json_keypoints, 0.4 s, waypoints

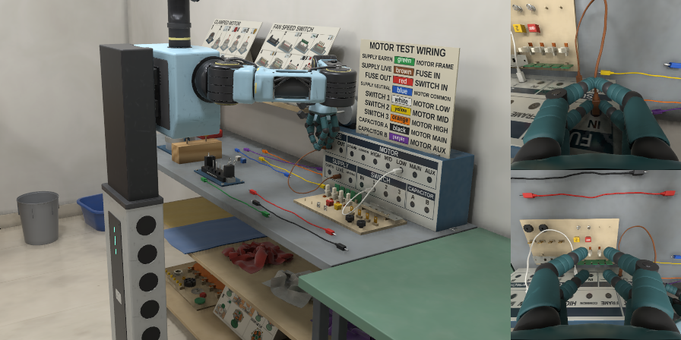R 455 -127 1019, 0 0 -100, 0 100 0, 20, tips 19 -18 131, 19 18 131, -19 18 131, -19 -18 131. L 570 21 953, 0 -14 -99, 0 99 -14, 0, tips 19 3 131, 19 -6 131, -19 -10 130, -19 11 130. Base. Camera -653 -1585 1437, 49 83 -27, 86 -51 1
{"right": {"points": [455.0, -126.8, 1138.9, 454.9, -146.9, 1018.9, 454.8, -106.8, 1018.9], "thumb": [18.6, -18.1, 131.3], "index": [18.6, 18.1, 130.8], "middle": [-18.6, 18.3, 131.1], "ring": [-18.6, -17.8, 131.0]}, "left": {"points": [570.6, 38.4, 1071.6, 570.3, 31.3, 951.4, 570.4, 11.5, 954.2], "thumb": [18.7, 3.5, 130.8], "index": [18.6, -5.9, 131.3], "middle": [-18.6, -10.2, 130.2], "ring": [-18.6, 11.1, 130.2]}, "base": [0.0, 0.0, 0.000]}

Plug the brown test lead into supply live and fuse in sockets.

{"right": {"points": [455.1, -131.0, 1135.7, 453.9, -151.0, 1015.7, 455.2, -110.7, 1015.8], "thumb": [18.6, -18.8, 131.5], "index": [18.6, 18.4, 130.8], "middle": [-18.6, 18.8, 131.6], "ring": [-18.6, -18.6, 131.4]}, "left": {"points": [569.5, 39.0, 1073.5, 570.0, 41.2, 951.9, 570.0, 2.6, 957.4], "thumb": [18.7, 18.5, 131.2], "index": [18.6, -18.9, 131.2], "middle": [-18.6, -18.3, 131.3], "ring": [-18.6, 18.7, 131.3]}, "base": [0.1, 0.0, 0.000]}
